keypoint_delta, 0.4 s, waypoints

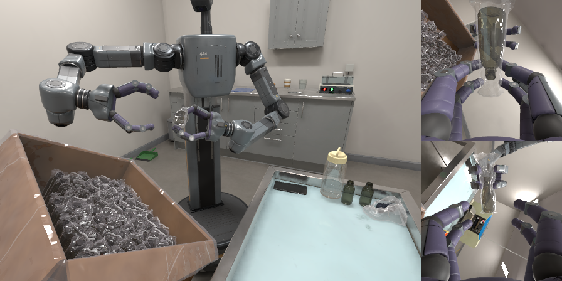R -199 158 705, 94 25 21, 14 -89 44, 89, tips 22 -54 176, 22 54 176, -22 54 176, -22 -54 176. L -126 219 784, -94 -26 -22, 14 -89 44, 27, tips 22 21 176, 22 -26 176, -22 -27 176, -22 25 175. Camera 619, -1 36 93, 100 3 0

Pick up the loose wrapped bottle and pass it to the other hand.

R511502503498505498500498502t500500500i500500500m500500500r500500500 L482489502498514494502488507t500488496i500516495m500515495r500486496
